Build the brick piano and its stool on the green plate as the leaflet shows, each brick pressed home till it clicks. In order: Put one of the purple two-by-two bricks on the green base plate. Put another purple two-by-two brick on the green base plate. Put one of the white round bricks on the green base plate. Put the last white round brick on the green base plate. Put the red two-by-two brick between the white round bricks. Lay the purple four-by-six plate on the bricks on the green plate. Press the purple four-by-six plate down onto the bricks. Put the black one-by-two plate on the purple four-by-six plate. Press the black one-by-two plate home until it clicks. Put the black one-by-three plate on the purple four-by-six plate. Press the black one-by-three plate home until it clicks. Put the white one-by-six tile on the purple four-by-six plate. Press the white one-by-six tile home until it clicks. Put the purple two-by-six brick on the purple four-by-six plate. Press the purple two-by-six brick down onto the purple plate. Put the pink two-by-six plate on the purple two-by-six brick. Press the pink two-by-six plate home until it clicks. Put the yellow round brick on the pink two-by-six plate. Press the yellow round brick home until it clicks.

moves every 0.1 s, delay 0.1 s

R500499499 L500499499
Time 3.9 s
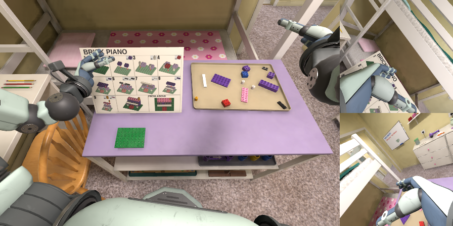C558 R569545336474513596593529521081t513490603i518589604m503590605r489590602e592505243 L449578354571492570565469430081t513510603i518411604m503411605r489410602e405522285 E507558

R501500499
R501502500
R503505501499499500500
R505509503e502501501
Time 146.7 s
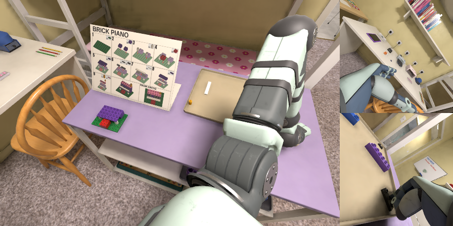C553 R624638329536593507580466550000t518537568i514540605m505536562r492534555e564540335 L373579260484492598594469512081t513510603i518411604m503411605r489410602e403523184 E453553

R493499502
R494499502
R497499501
R500497499
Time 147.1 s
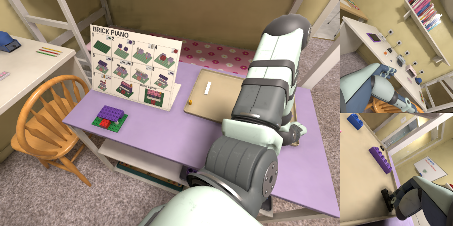C553 R621638330535593507580466550000t518537568i514540605m505536562r492534555e563540336 L373580260484492598594469512081t513510603i518411604m503411605r489410602e403524184 E453553

R502493498
R502489498
R501486498
R501485499
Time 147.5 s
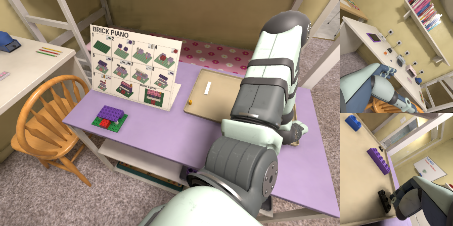C553 R621635330535593507580466550000t518537568i514540605m505536562r492534555e560537336 L373580260484492598594469512081t513510603i518411604m503411605r489410602e403524184 E453553

R501490500
R500496499
hold
hold
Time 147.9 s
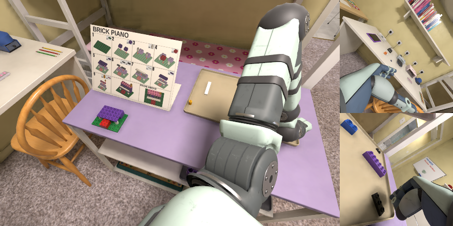C553 R621631330536593507580466550000t518537568i514540605m505536562r492534555e558535335 L373580260484492598594469512081t513510603i518411604m503411605r489410602e403524184 E453553

hold
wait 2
R502491502
R505483508501500500500
R510484521502500501500
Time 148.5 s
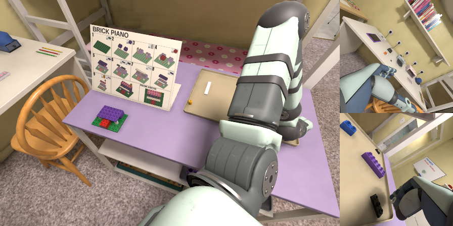C553 R622629331536593507580466550000t518537568i514540605m505536562r492534555e557534335 L373580260484492598594469512081t513510603i518411604m503411605r489410602e403524184 E453553

R515491535504500500500
R519496543506499498500
R520501545509499496500
R521502546511499495500
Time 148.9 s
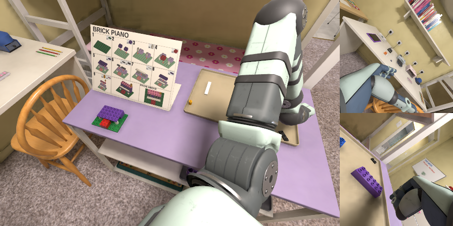C553 R629626348537592515578460547000t518537568i514540605m505536562r492534555e556534335 L373580260484492598594469512081t513510603i518411604m503411605r489410602e403524184 E453553

R521502548510499496500
R521501548506499501500e514511499
R522501549502499506500
R522501548501499507500
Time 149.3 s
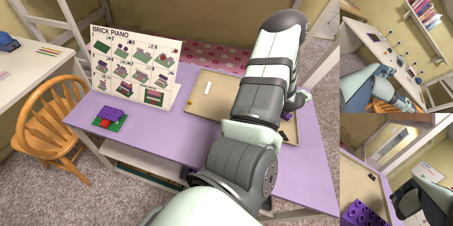C553 R638627370536590524578457544000t518537568i514540605m505536562r492534555e562539336 L373579260485492598594469512081t513510603i518411604m503411605r489410602e403523184 E453553

R521501547501499505500
R519502543502499503500
R516504537503500501500
R511508524
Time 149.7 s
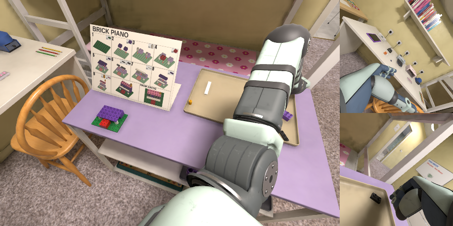C553 R646628388531591526580460544000t518537568i514540605m505536562r492534555e568548336 L373579260485492599594469512081t513510603i518411604m503411605r489410602e403523184 E453553

R506510513
R503509505
R501506502
hold
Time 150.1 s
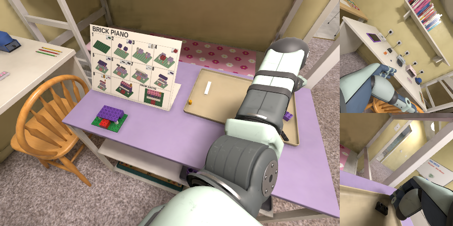C553 R647632392531591527580460544000t518537568i514540605m505536562r492534555e570553336 L373579260485492598594469512081t513510603i518411604m503411605r489410602e403523184 E453553

hold
hold
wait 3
R500502500
R500506500
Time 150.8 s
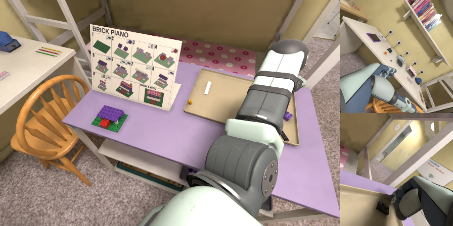C553 R647633393531591527580459544000t518537568i514540605m505536562r492534555e571554336 L373579260484492598594469512081t513510603i518411604m503411605r489410602e403523184 E453553

R500509500
R500508500
R500507499
R500506498
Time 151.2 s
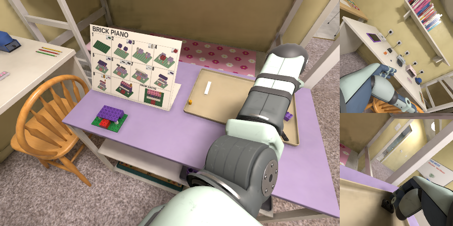C553 R647636393531591527580459544000t518537568i514540605m505536562r492534555e572556335 L373579260484492598594469512081t513510603i518411604m503411605r489410602e403523184 E453553

R500503499
R500501499
R498499497
R496499495
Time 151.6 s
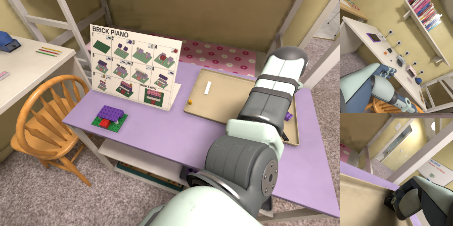C553 R647638393531591527580459544000t518537568i514541605m505536562r492534555e573558335 L373579260484492598594469512081t513510603i518411604m503411605r489410602e403523184 E453553

R494499494
R494499494
R494499495
R494499495
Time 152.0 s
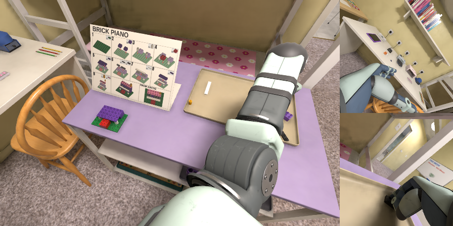C553 R645638391531591527580459544000t518537568i514541605m505536562r492534555e572555336 L373579260484492598594469512081t513510603i518411604m503411605r489410602e403523184 E453553

R494499494
R494498494
R495498495
R495499495
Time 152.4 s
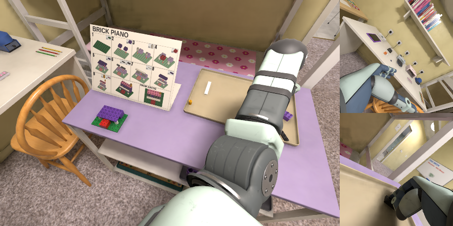C553 R642638389531591527580459544000t518537568i514541605m505536562r492534555e570553336 L373579260484492598594469512081t513510603i518411604m503411605r489410602e403523184 E453553

hold
R500497499
R501492500
R502487500
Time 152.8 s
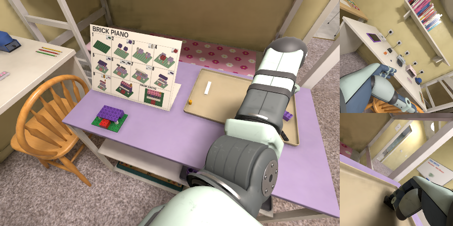C553 R642637389531591527580459544000t518537568i514541605m505536562r492534555e569552336 L373579260484492598594469512081t513510603i518411604m503411605r489410602e403523184 E453553

R501485499
R500485499
R500490499
hold
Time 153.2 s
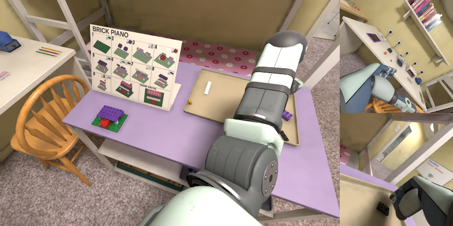C553 R642631389531591527580459544000t518537568i514541605m505536562r492534555e567549337 L373579260484492598594469512081t513510603i518411604m503411605r489410602e403523184 E453553

hold
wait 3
Rt500501502i500502501
Rt499499515i498514503
Rt497484532i498531503
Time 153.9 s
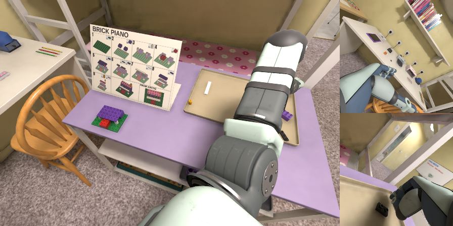C553 R642632389531591527580459544000t518537572i514544606m505536562r492534555e567549337 L373579260484492598594469512081t513510603i518411604m503411605r489410602e403523184 E453553

Rt496464534i499540500
Rt496456521i500531498
Rt498466505
Rt499483499i500510497
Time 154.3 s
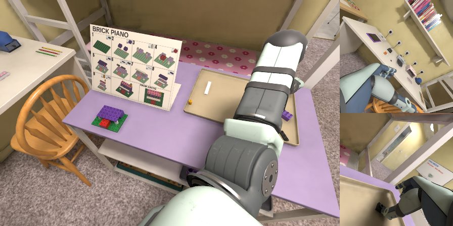C553 R642632389531591527580459544050t513497605i513583606m505536562r492534555e567549337 L373579260484492598594469512081t513510603i518411604m503411605r489410602e403523184 E453553

Rt500493498
hold
R500496499500499501500t500507501i500494501
R500489499498499502500t500511498i500490497
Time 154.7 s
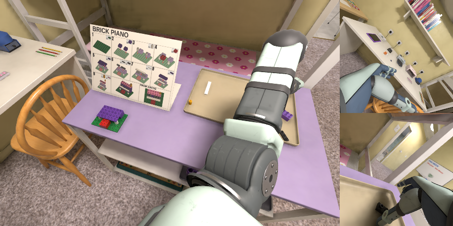C553 R642631389531591527580460544059t513491603i513587604m505536562r492534555e567548336 L373579260484492598594469512081t513510603i518411604m503411605r489410602e403523184 E453553

R500486498495498505500t500512494i500487492
R499488498492497508500i500489488
R498494497489496511500i500491489
R498501497488495513500t503497492i500491494
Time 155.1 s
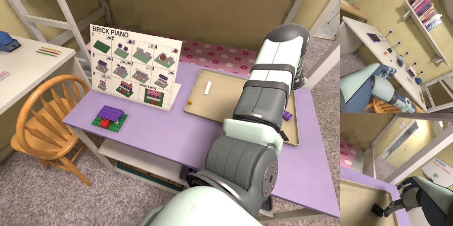C553 R641627388520596517582474551033t510509605i513570594m505537562r492534555e566544336 L373579260484492598594469512081t513510603i518411604m503411605r489410602e403523184 E453553

R498507497488495513500i501490498
R499509498489495512500t499499490i501489500
R499510499492496509500t500503493i501495500
R499511499495498506500t501508495i501495500
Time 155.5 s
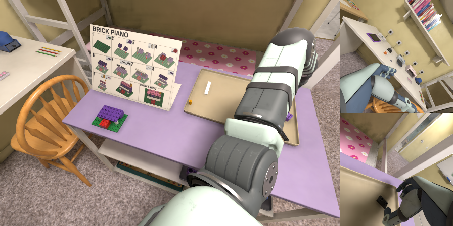C553 R640631387503600503580496559028t513507593i514559592m505536562r492534555e570548334 L373579260485492598594469512081t513510603i518411604m503411605r489410602e403523184 E453553

R499510499497499504500t501510497i500498500
R500507498t501510499
R500504498t501506500
Rt500500499i501496499m500500499r500500499
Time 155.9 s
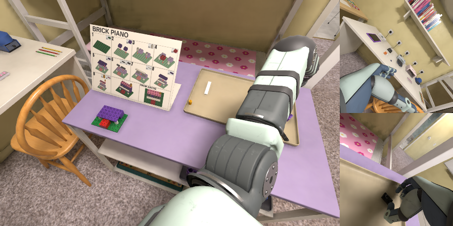C553 R640635387499600500580501560017t514518591i514557592m505536562r492534555e572551334 L373579260484492598594469512081t513510603i518411604m503411605r489410602e403523184 E453553

R500500499t500498500i500499500m499500500r500500501
Rt500501500m500500501r500500501
Rt500504500m500500501
Ri500501500
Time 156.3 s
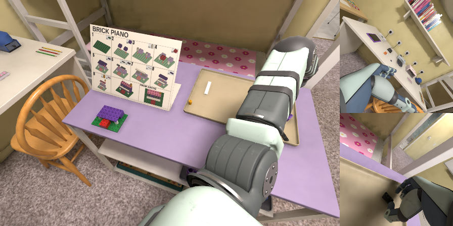C553 R640635387500600500580500560014t514519591i514556592m505536563r492534556e572551334 L373579260484492598594469512081t513510603i518411604m503411605r489410602e403523184 E453553

Rt500501499i500499499m500500499r500500499
Rt500502500i500501500m500501500
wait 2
R500505499
R500512499m500499500
R500513499
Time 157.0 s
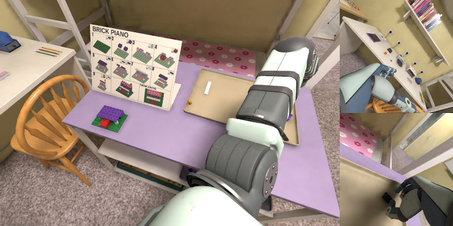C553 R640636387500600500580500560012t514522590i514557592m505537563r492534555e573552334 L373579260484492598594469512081t513510603i518411604m503411605r489410602e403523184 E453553

R500510499
R500505499
R500502498
hold
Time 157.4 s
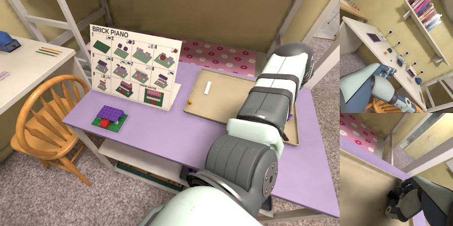C553 R640641387500600500580500560011t514523590i514557592m505536563r492534555e574555334 L373579260484492598594469512081t513510603i518411604m503411605r489410602e403523184 E453553

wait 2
Rt500503500i500497500
Rt500504500i500495500
R500499499
Rt501503500i501495500
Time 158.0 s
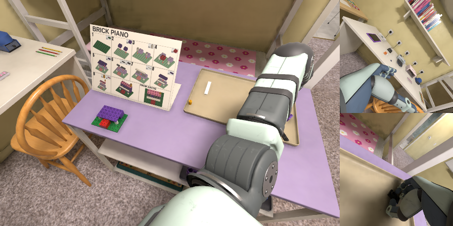C553 R640641387500600500580500560006t514526590i515553592m505536562r492534555e574555334 L373579260484492598594469512081t513510603i518411604m503411605r489410602e403523184 E453553

Ri501495500
Rt500498500i500499500
Rt500500499i500498498m500500499
Rt500503498i500496497m500500497r500500497
Rt501505497i501495497
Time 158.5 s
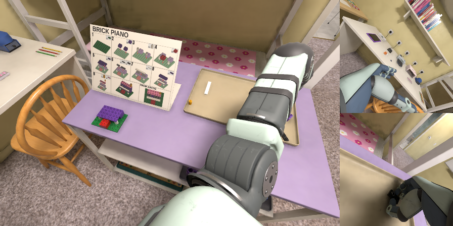C553 R640641387500600500580500560006t514525590i515551591m505536562r492534555e574555334 L373579260484492598594469512081t513510603i518411604m503411605r489410602e403523184 E453553

Rt501506498i501495498m500500497
Rm500500497r500500498
Rr500500498
Ri501494498m500500497r500500498
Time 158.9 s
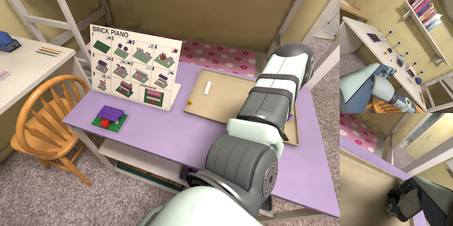C553 R640641387500600500580500560005t515526590i515550591m505536558r492534551e574555334 L373579260484492598594469512081t513510603i518411604m503411605r489410602e403523184 E453553

Rr500500498
Re504498497
R499500499m500500498r500501498
R499500499e506497495
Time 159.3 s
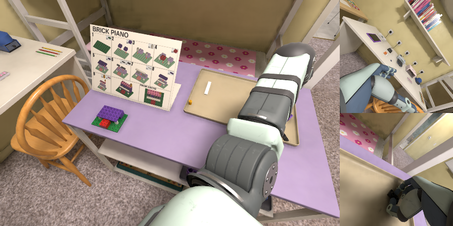C553 R640641387500600500580500560005t515526590i515550592m505536556r492534549e575555334 L373580260484492598594469512081t513510603i518411604m503411605r489410602e403524184 E453553

R500498499
R500494499m500501499r500501499
R500486499
R499477499
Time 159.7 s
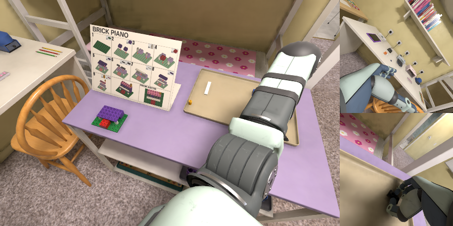C553 R640640387500600500580500560005t515526590i515550592m505537554r492535548e576553332 L373580260484492598594469512081t513510603i518411604m503411605r489410602e402524184 E453553

R498464498500499500500
R496454497500498500500
R487452494500497500500
R475457490500497500500
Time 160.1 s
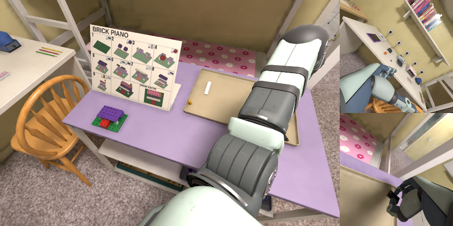C553 R637622386500600500579500562005t515526590i515550592m505537553r492536548e570539331 L373579260484492598594469512081t513510603i518411604m503411605r489410602e402524184 E453553

R461471485500497500500
R451486482500497500500
R446496481500496500500
R446498480500496501500
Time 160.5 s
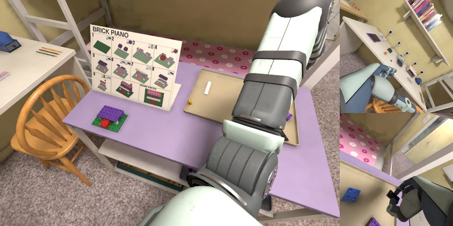C553 R618614380501600500576499566005t515526590i515550592m505537553r492536548e555524329 L373580260484492598594469513081t513510603i518411604m503411605r489410602e403524184 E453553

R445499480499496501500
R446499480499496500500
R445499481500496500500
R445498481500495501500
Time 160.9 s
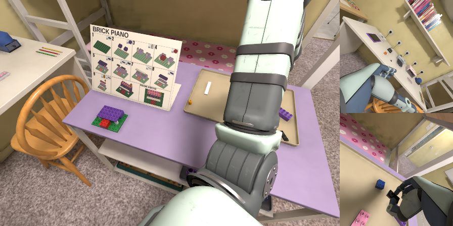C553 R598614373500600500572500569005t515526590i515550592m505537553r492536548e544517326 L373580260484492598594469513081t513510603i518411604m503411605r489410602e403524184 E453553

R445498482500495501500
R445499483500495500500
R445499484499495500500
R444499485499495500500
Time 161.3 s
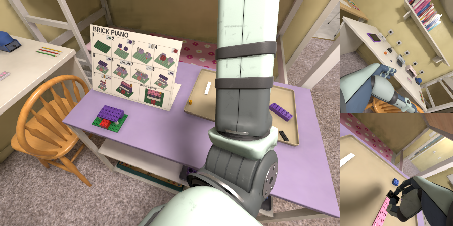C553 R572614365500600500566500575005t515526590i515550592m505537553r492536548e524510319 L373580260484492598594469513081t513510603i518411604m503411605r489410602e403524184 E453553

R444499486500495500500
R444499487500495501500
R445498488500495501500
R445498489500495501500
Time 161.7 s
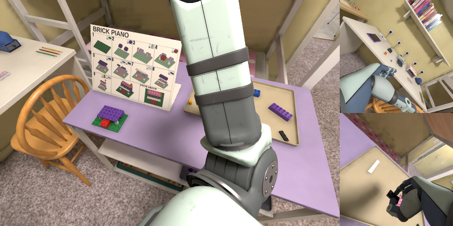C553 R551614360500600500561500579005t515526590i515550592m505537553r492536548e510509312 L373580260484492598594469513081t513510603i518411604m503411605r489410602e403524184 E453553

R444499490500495500500
R444499491500495500500e467505465
R444500492500495501500e483499469
R444499494500494501500e496494476
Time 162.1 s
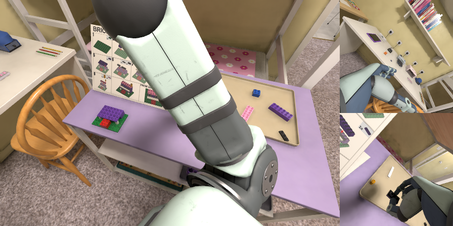C553 R527614356501600500555500583005t515526590i515550592m505537553r492536548e493511298 L373580260484492598594469513081t513510603i518411604m503411605r489410602e404524184 E453553

R443499496500494500500e502494483
R443499497500495500500e504495491
R443499498500495501500e505497499
R443499499500495501500e504499507
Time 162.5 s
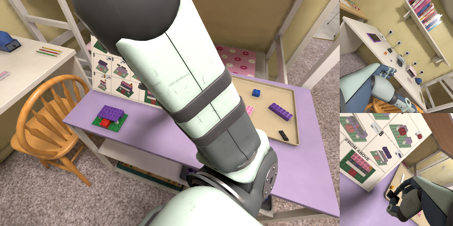C553 R500614354500600500548500588005t515526590i515550592m505537553r492536548e493508290 L373579260484492598594469512081t513510603i518411604m503411605r489410602e404523184 E453553

R442499499500495501500e499503510
R443499499500495501500e494507511
R443499500500495500500e488511508
R443499501500496500500e485515509
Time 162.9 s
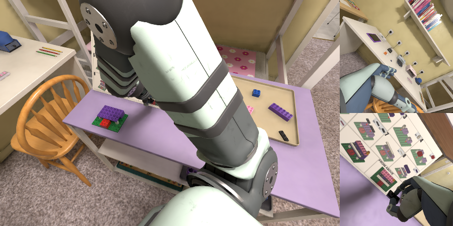C553 R475614353500600500542500591005t515526590i515550592m505537553r492536548e491511294 L373580260484492598594469512081t513510603i518411604m503411605r489410602e403524184 E453553

R443499501500496500500e482518507
R443500501500496501500e480520509
R444500502500496501500e479524509
R445500503500496501500e477528508
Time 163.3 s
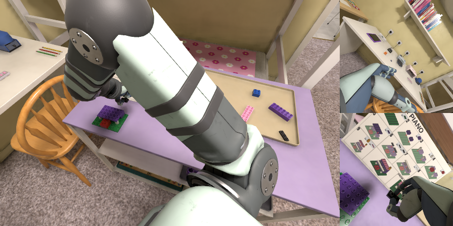C553 R450614354500600499536501593005t515526590i515550592m505537553r492536548e483519297 L373580260484492598594469512081t513510603i518411604m503411605r489410602e404523184 E453553

R446504503500497500500e474535507
R448510502500497500500e471541506
R462523501e476542508
R479533501500498501500e481538508
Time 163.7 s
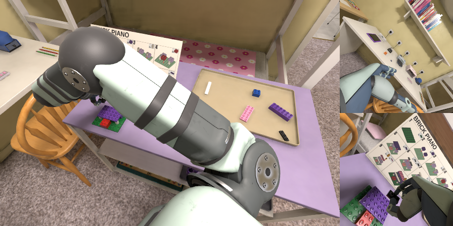C553 R431617354501600499533501595005t515526590i515550592m505537553r492536548e475530299 L373580260484492598594469512081t513510603i518411604m503411605r489410602e404523184 E453553

R493533502e489529507
R498525501501499501500
R501515500
R501508500
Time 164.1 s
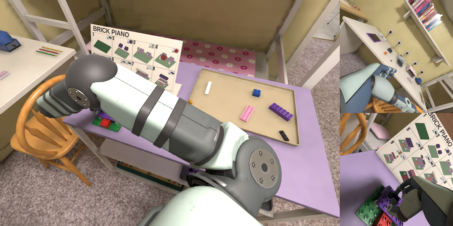C553 R427630354500600499531501595005t515526590i515550592m505537553r492536548e469543302 L373579260484492598594469512081t513510603i518411604m503411605r489410602e404523184 E453553

R501504500
hold
hold
hold
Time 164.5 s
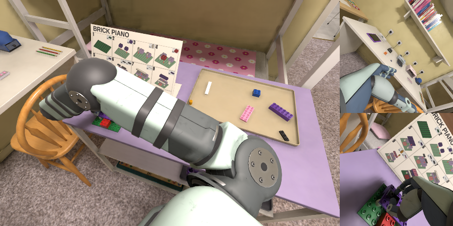C553 R427631354500600499531501595005t515526590i515550592m505537553r492536548e469544302 L373579260484492598594469512081t513510603i518411604m503411605r489410602e404523184 E453553

hold
hold
R503499501
hold
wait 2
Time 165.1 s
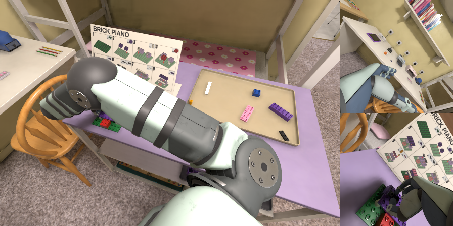C553 R428631355500600499531501595005t515526590i515550592m505537553r492536548e469543302 L373579260484492598594469512081t513510603i518411604m503411605r489410602e404523184 E453553

R503500501500500505500
R504501501501500510500
R505501501501500512500
R504502501500499511500
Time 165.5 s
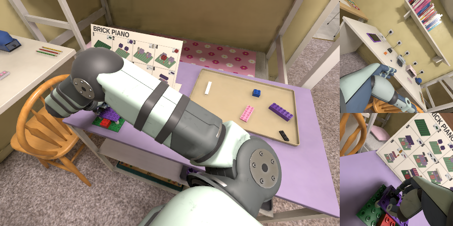C553 R428632355489599500531503595005t515526590i515550592m505537553r492536548e473539306 L373579260484492598594469512081t513510603i518411604m503411605r489410602e404523184 E453553

R502503500500499507500
R501503500500500503500
hold
R501501500
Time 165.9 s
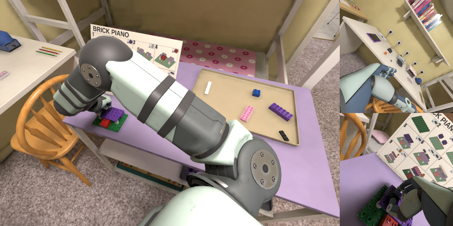C553 R428633355482598500531505595005t515526590i515550592m505537553r492536548e475538308 L373579260484492598594469512081t513510603i518411604m503411605r489410602e404523184 E453553

hold
hold
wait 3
R501501499501500501500
R500502499
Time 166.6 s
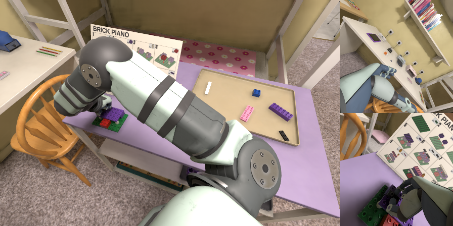C553 R428633355482598500531505595005t515526590i515550592m505537553r492536548e475538308 L373579260484492598594469512081t513510603i518411604m503411605r489410602e404523184 E453553

R501503499501500500500
R501502500
R501502500
R501502500
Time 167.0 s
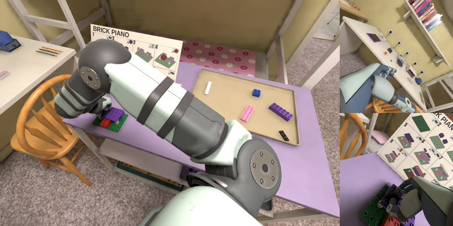C553 R428635355482598501531504595005t515526590i515550592m505537553r492536548e474539308 L373579260484492598594469512081t513510603i518411604m503411605r489410602e404523184 E453553

R502502500
hold
Rt499505498i501494497m500501499r500501499
hold
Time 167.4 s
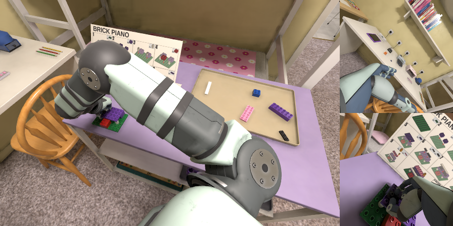C553 R428635355482598502531504595005t515526590i515550592m505537553r492536548e474539308 L373579260484492598594469512081t513510603i518411604m503411605r489410602e404523184 E453553

hold
R502500499
hold
hold
R501500500
